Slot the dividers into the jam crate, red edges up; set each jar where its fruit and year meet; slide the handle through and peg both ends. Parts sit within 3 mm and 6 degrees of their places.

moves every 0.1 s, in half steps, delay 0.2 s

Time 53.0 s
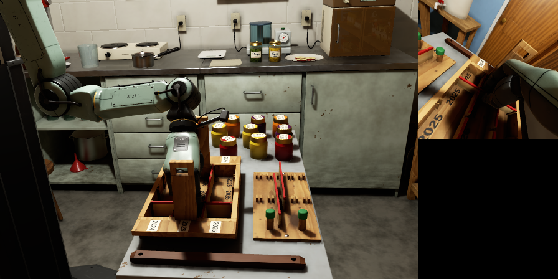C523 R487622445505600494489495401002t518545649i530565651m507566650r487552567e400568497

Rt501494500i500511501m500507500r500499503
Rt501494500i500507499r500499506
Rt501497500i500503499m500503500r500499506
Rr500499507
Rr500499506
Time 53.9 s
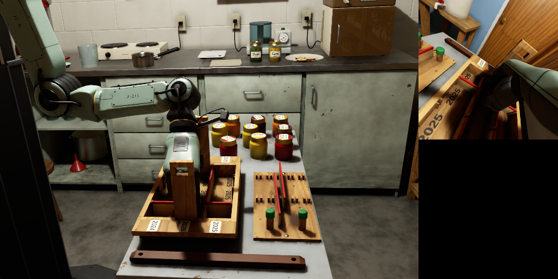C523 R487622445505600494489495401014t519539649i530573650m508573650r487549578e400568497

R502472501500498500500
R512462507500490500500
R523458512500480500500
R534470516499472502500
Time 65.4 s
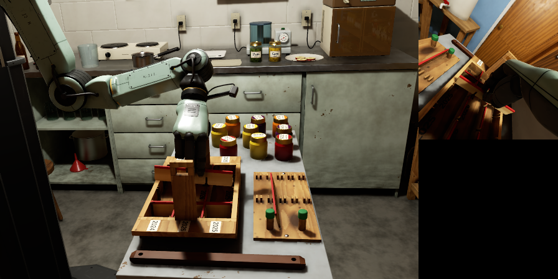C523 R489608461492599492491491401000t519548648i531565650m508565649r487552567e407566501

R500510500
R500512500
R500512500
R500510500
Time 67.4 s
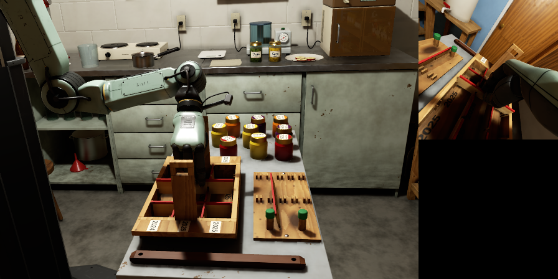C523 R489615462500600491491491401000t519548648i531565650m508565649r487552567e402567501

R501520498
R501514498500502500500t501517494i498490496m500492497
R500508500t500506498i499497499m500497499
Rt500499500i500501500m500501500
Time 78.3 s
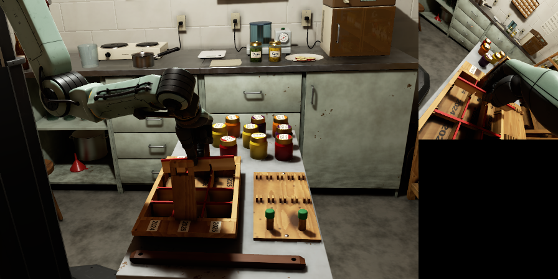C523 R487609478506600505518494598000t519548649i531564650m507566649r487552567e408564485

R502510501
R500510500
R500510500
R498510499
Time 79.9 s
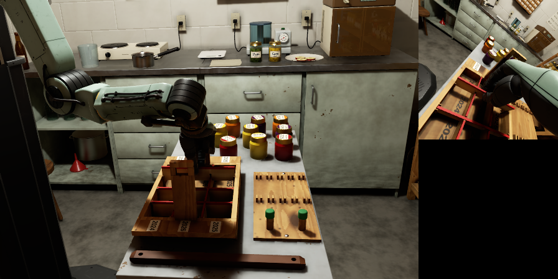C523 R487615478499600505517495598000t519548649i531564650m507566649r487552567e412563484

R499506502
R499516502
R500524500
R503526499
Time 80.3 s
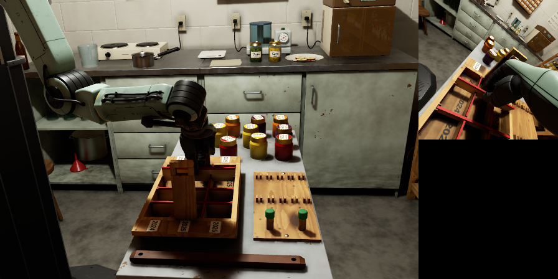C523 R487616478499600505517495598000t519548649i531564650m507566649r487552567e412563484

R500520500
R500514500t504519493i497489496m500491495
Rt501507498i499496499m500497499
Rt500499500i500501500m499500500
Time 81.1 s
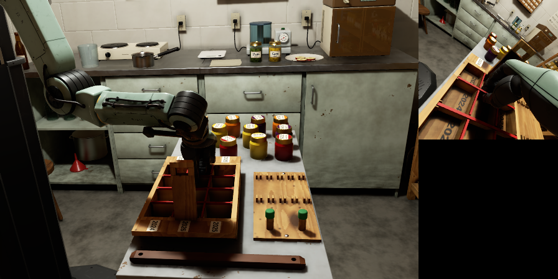C523 R487621478499600505517495598002t519545649i532566650m507567650r487552567e412563484

Rt500493500i500508499m501507500r500498504
Ri499506500m501506500r500498506
Rt500496500m501503500r500499506
Rm500499500r500499507
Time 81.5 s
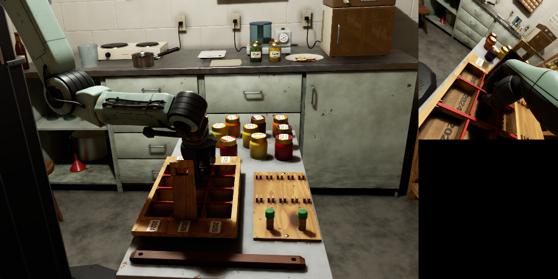C523 R487622478499600505517496598014t519540649i531572650m508574650r487550570e412563484

Rr500499506
Rt500501500m500499500r500498505
hold
hold
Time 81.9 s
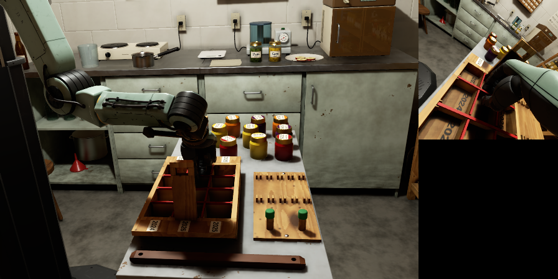C523 R487622478499600505517496598015t519539649i531573650m508573650r487549578e412563484

R503490499r500500501
R505480498
R516464500499504502500
R528454499499508502500
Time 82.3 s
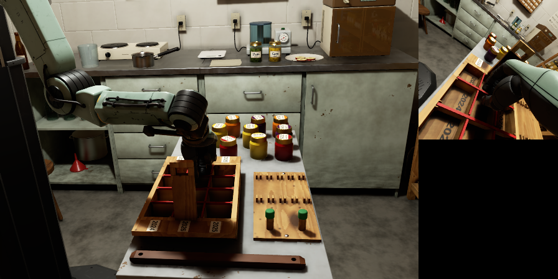C523 R488620478499600505517496598014t519540649i531573650m508573650r487548579e412562484

R541454495498510499500
R548462494500514500500
R546472495500512500500
R536482497500510500500
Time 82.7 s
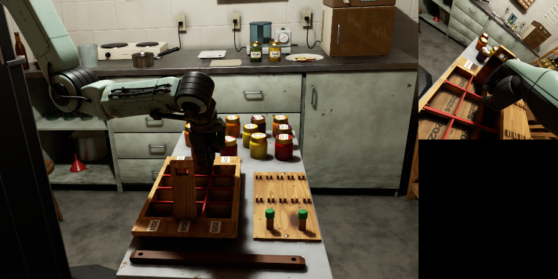C523 R495611477499600504524497597014t519540649i531573650m508573650r487548580e416561483

R526488498
R516494500499504497500
hold
R500498500
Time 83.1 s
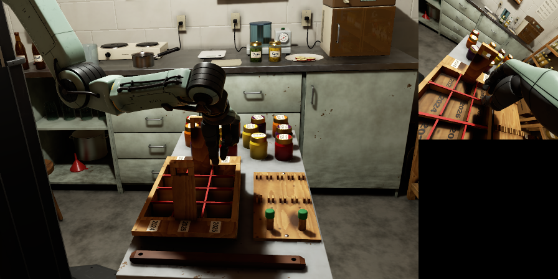C523 R503607476499600504530497595014t519540649i531573650m508573650r487548580e422558481

R500498500500500500500
hold
hold
Rt500494501i500507501m500496497
Rt500478503i498525503m499484483
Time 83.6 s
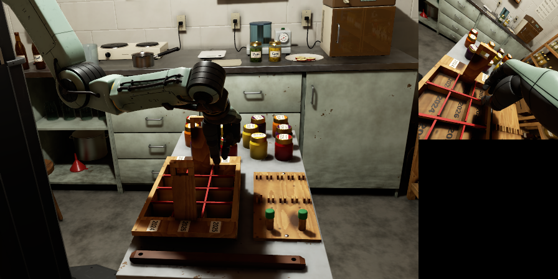C523 R503607477499600504531497595014t519540649i531573650m508573650r487548580e422558481

Rt500463502i495540501m499477460
Rt501459499i492538498m500485450
Rt501469496i492527495m501497461
Rt501482496i494514496
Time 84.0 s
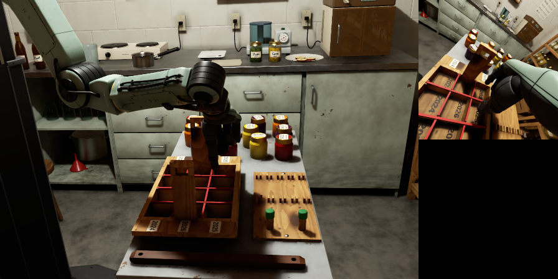C523 R503607477500600504530497595047t519512652i527605653m506551619r487548580e422558481

Rt500492498m500502494
Rm500500498
R500498500t499505501i499498501
R504488502500502500500t500509501i500495501
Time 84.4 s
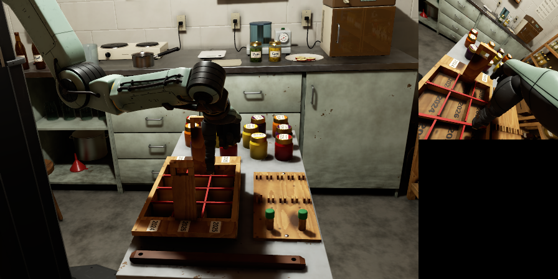C523 R503607477500600504530497595083t520488648i520625648m508553590r487548580e422558481

R510478507500506500500t500512501i500492502
R527474521500514500500t500511500i500491501
R545474538500524500500t500511500i500490501
R556484548498530499500t500510500i500490500
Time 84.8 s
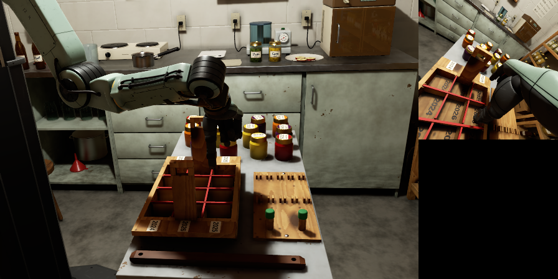C523 R506603479500600504536497593065t520500649i520617650m508552590r487548580e422558482

R554494552498534499500t500510500i500490500
R541500558500534500500t500510500i500490500
R528502563498534499500t500503500i500490500
R510504566498534499500t500502500i500492500
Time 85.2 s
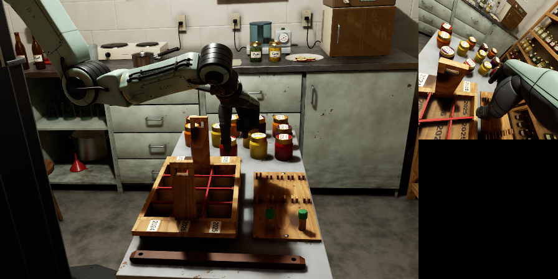C523 R516601488500600503555498583048t520511649i520605650m508552590r487548580e424558486

R496506571498534499500t500502500i500497500
R485508574498536499500i500498500
R478508575499534497500i500496500
R474508574498534499500t500510499i501488499m500500497r500500497
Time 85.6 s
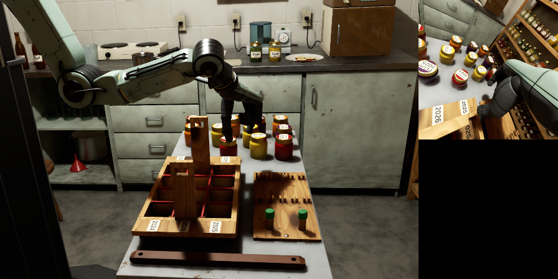C523 R518601504500600501575499566040t520515649i520597650m508552590r487548580e418562494

R472510573500532500500t500501500i500498500m501500500r500500499
R478516563500526500500i499503500m500500501r500500501
R483518548500520500500r500500502
R488516530500514500500
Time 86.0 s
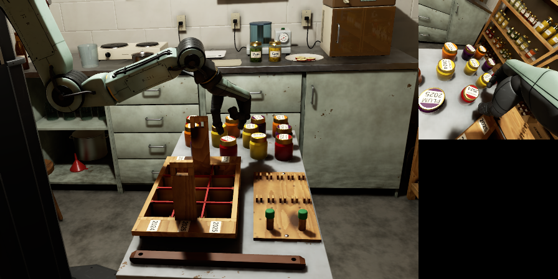C523 R512604520500600500589500545032t520520649i520590650m508552589r487548578e405566501

R494516515
R497510505500502500500
hold
hold
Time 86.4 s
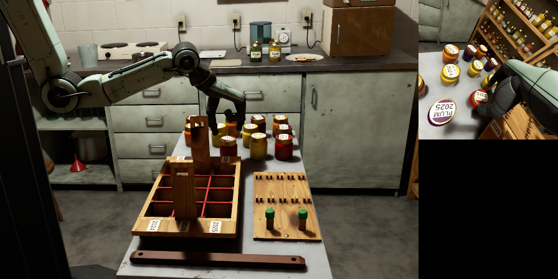C523 R510607526500600500593500537037t520517649i519594650m508552590r487548580e400568504

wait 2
R500510500
R502522501
R502530501
R500534500t500504500i500498500
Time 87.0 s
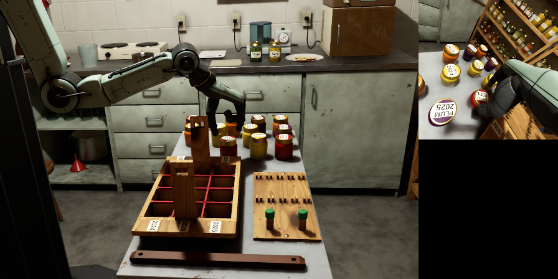C523 R510608526500600500593500537037t520517649i519595650m508552590r487548580e400568504

R500528500t500507500i500495500
R500518500i500495500
R500508500t500505500i500494500
Rt500507499i501492499m500500499r500500499
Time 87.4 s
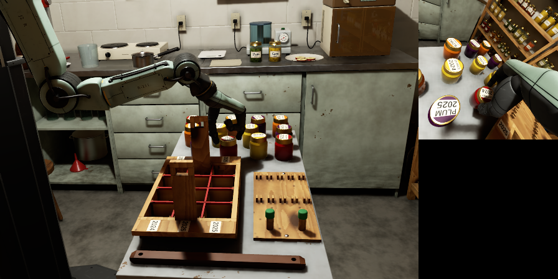C523 R510615526500600500593500537033t520520649i519593650m508552590r487548580e399568504

Rt501515497i502484497m500500496r500500496
Rt502524494i504476494
Rt502527493i504473493m500500496r500500496
Rt502528493i504472493m500500496r500500497
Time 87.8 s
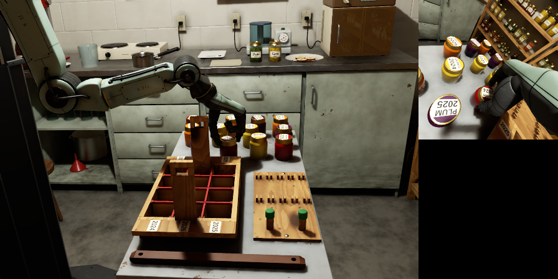C523 R510616526500600500593500537026t520525649i520589650m508552588r487548578e399568504

Rt502527493r500500497
Rt502526493i503473493m500500496r500500497
Rt502525494i502475494m500500496r500501497
Rt502523494i502477494r500501497
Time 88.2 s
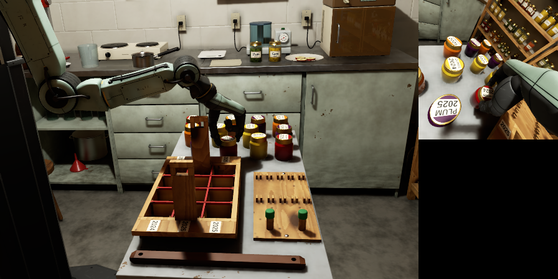C523 R510616526500600500593500537025t520526649i521587650m508552583r487548573e399568504

R500492500t502521495i502479495m501500496r500501497
R501480498t502519496i503480496r500501497
R503460495t502518496i503481496m500501498
R505434487t501518496i503482496m500502499r500502499
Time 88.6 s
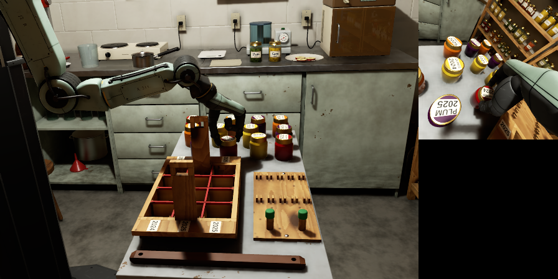C523 R510615526500600500593500537025t520526649i519588650m508552578r487550569e399568504

R511422472t501517496i502483496r500502499
R518424449502502501500m500501499
R526444426502504501500t501518496i502482496
R531470412500504500500t501520496i503480496
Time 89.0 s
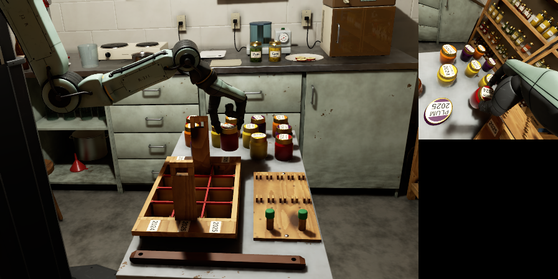C523 R512603523501600500593500537027t520525649i520588650m508554576r487552568e402567503

R522488403499504502500t501522495i503479495
R506496399499504502500
R484496403498504499500
R460498410498506499500
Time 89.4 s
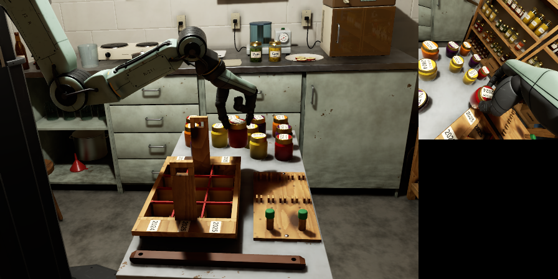C523 R517595504500600501594500534027t520525649i520588650m508554576r487552567e409565498

R441500420500506500500
R429500430500504500500
R420500437499504502500
R418498442499504502500
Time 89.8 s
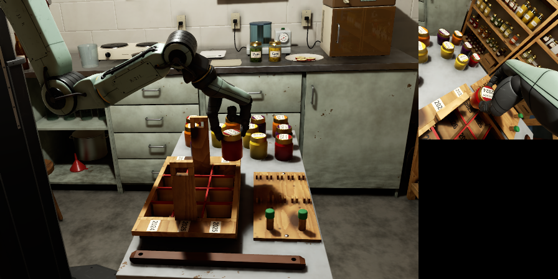C523 R510595484501600501595499531027t520525648i520588650m508554576r487552567e405566494

R415500443499504502500
R415500443499504502500
R419502443499504502500
R423508445
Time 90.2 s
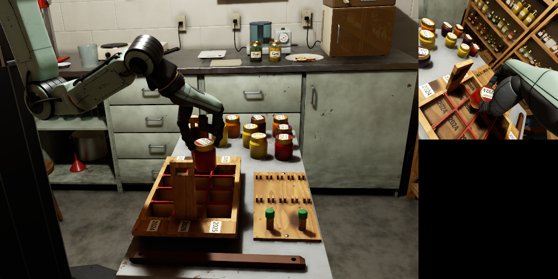C523 R491595470501600501596499528027t520525648i520588650m508554576r487552567e392569494

R432516454499502502500
R448520465499502502500
R467522478
R485520490
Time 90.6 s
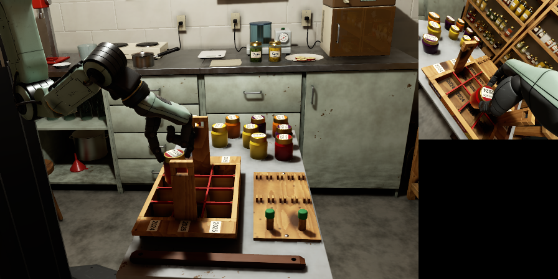C523 R473597457501600501597499525027t520525648i520588650m508554576r487552567e383570498

R495514497499502502500
hold
hold
hold
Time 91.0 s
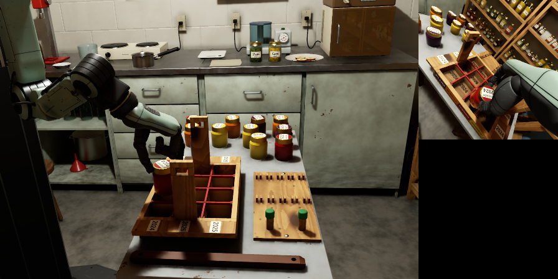C523 R470601455500600501597500524027t520525648i520588650m508554576r487552567e382570499

hold
hold
R500506500
R500516500
R500528500
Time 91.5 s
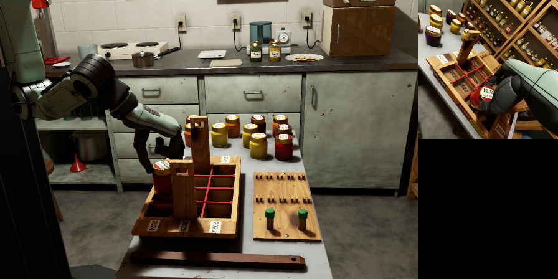C523 R470601455500600500597500524027t520525648i520588650m508554576r487552567e382570499

R500536500
R499538502
R499534502t501516497i502484497
R500524500t500505499i500495499
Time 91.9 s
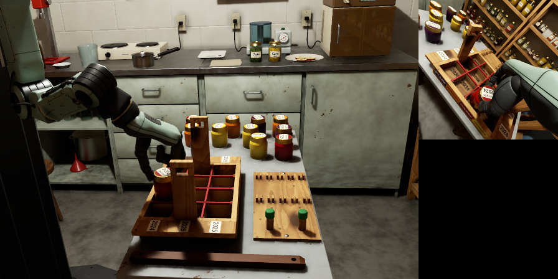C523 R470607455500600501597500524027t520525648i520588650m508554576r487552567e381570500

R500514500t500499500i500501500
hold
Rt500499500
Ri501500500
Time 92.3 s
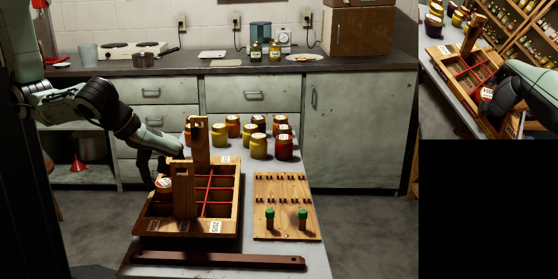C523 R470614455500600500597500524029t520524649i519589650m508554576r487552567e380570501

Rt500497500i500502500
Rt500494500i500505500m500499504r500498503
Rt500495500m500498508r500497507
Rt500498500i500502500m500498509r500497508
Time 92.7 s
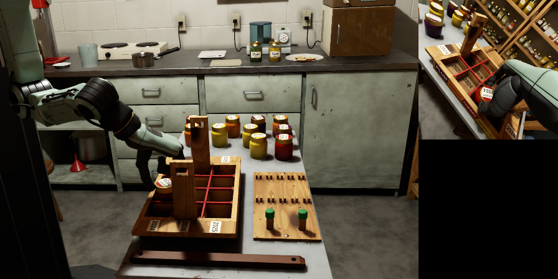C523 R470613455500600500597500524031t520523649i520591650m508554576r487552567e380570501

Rm500499508r500498507
R500498500m500500506r500499505
R502486501r500500504
R505472503498498499500t500499500i500501500
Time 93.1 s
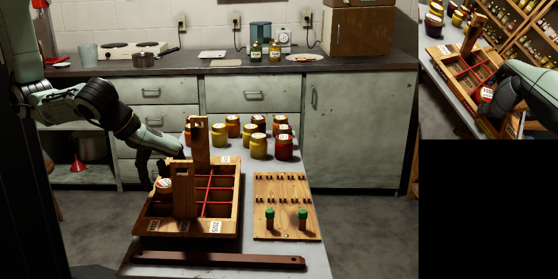C523 R470613455500600500597500524035t520519649i520594650m508552586r487548577e380570501

R521458516496498500500
R540448531496500500500m500500501
R561456544494500499500
R575474554492500498500
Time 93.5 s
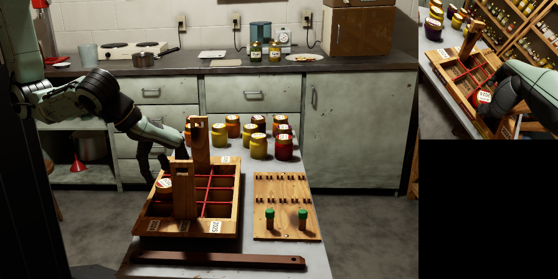C523 R472607457500600499597500525036t520518649i520595650m508552589r487548580e381570500

R583486561490500497500
R584496563488500496500
R584500563489500494500
R582500562491500495500
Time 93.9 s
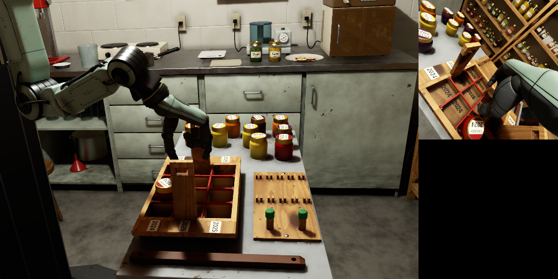C523 R490600469501600491597501525037t520518649i520595650m508552590r487548580e389569498

R582500562491500495500
R580500566489500494500
R575502572488500496500
R569502578488500496500
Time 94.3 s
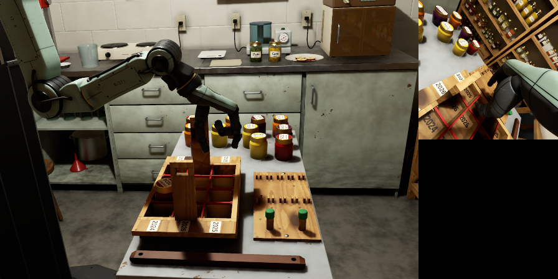C523 R509600483504598483597501524037t520518649i520595650m508552590r487548580e399568498

R562502583489498494500
R552502589489498494500
R543502593490500497500
R537502597490500497500
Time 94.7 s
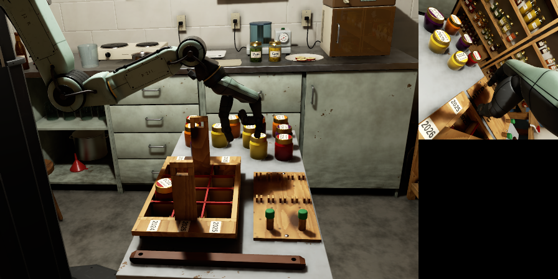C523 R522600498506597475597501525037t520518649i520595650m508552590r487548580e407566502

R531506594491500495500
R526512587491500495500
R520520569493498496500
R514524550496498498500
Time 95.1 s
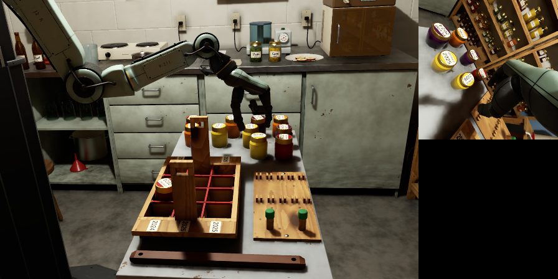C523 R531601519508594467597501524037t520518649i520595650m508552590r487548580e415563509

R506524526498500499500
R502518510
R501510503
hold
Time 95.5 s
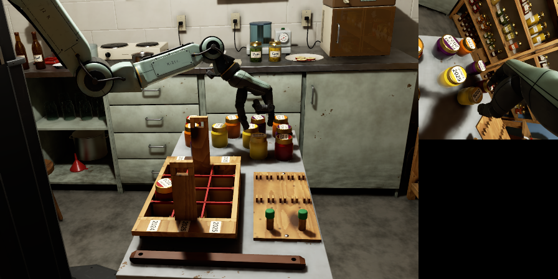C523 R534606531509593463597500524037t520518649i520595650m508552590r487548580e419561515

hold
hold
hold
R498510499
R498520499
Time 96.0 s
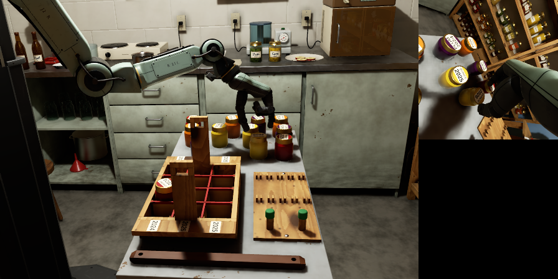C523 R534607531509593464597500524037t520518649i520595650m508552590r487548580e419561515

R498530499
R500536500t500502500i500498500
R500528500t500505500i500495500
R500518500
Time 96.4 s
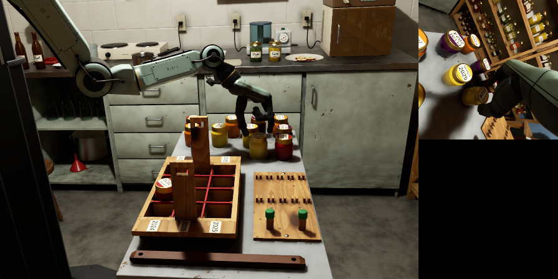C523 R534614531509593464597500524036t520518649i520595650m508552590r487548580e419561514

Rt500504500i500495500
Rt500499500i500499500
Rt500506499i501493499m500500499r500500499
Rt501517497i502483497m500500497r500500497
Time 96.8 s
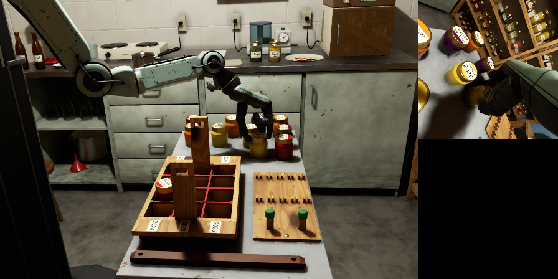C523 R534616531509593464597500524029t520523649i520590650m508552590r487548580e418561514

Rt502527494i504473494m500499496r500500496
Rt502527493i504473493m500500496
Rt502529492i504472492m500500496r500500497
Rm500500496r500500497
Rt502528493m500500496r500500497
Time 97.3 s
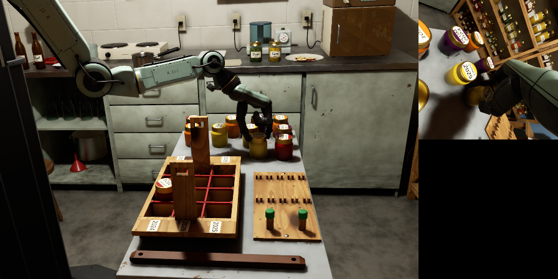C523 R534616531509593464597500525025t520525648i521587650m508552585r487548576e418561514

Rt502527493i502473493m500500496r500501497
Rt502526494i502475494m500500496r500501497
Rt502524495i503477495m500500497r500501497
R499492497t502520496i503481496m500501497r500501497
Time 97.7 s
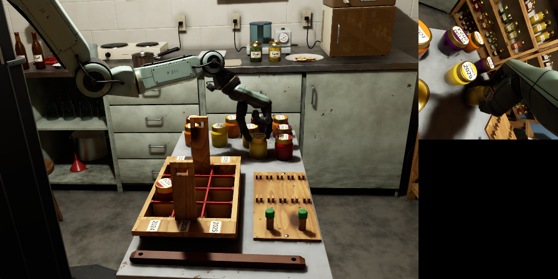C523 R534616531509593464597500525025t520525648i520587650m508552580r487549572e418561514

R498480495t501516497i502483496
R495464484t500514497i501485497m500502498r500501498
R489446462t500513497i501486497r500502499
R479442437t500513498i502487498
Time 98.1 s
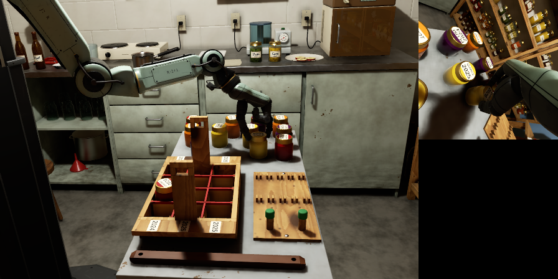C523 R534613530509593464597500525026t520525649i520587650m508553576r487550568e418561514

R475448416
R471460405t501517497i503484497
R468468403
R465476404t501516497
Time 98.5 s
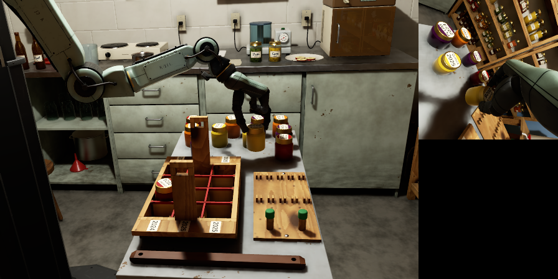C523 R530603517510593464597499525027t520525649i520587650m508554575r487552567e413563509

R461480404t500515497i501484497
R456484404
R451488406
R447490408
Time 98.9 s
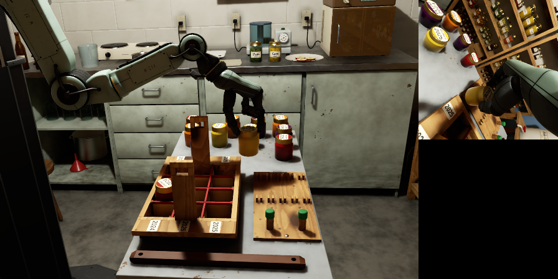C523 R522597496510593464597499525027t520525649i520587650m508554575r487552567e406566503

R443494411t500514497i502486497
R440498413
R440500413t500513497
R440500413t500514497
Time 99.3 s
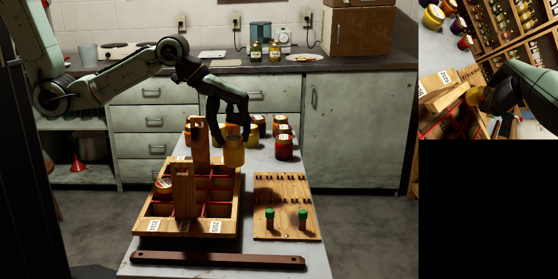C523 R511595475510593464597499525027t520525649i519587650m508554575r487552567e397568499

R440500413t500517497i502484497
R441502416t501519496i503483496
R443506420i503482496
R452512429
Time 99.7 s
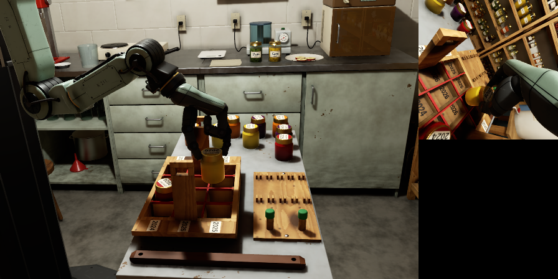C523 R495595453510593464597499525027t520524648i519587650m508554575r487552567e388569497

R463520446t501520496
R476522464i502481496
R488520484
R496514495
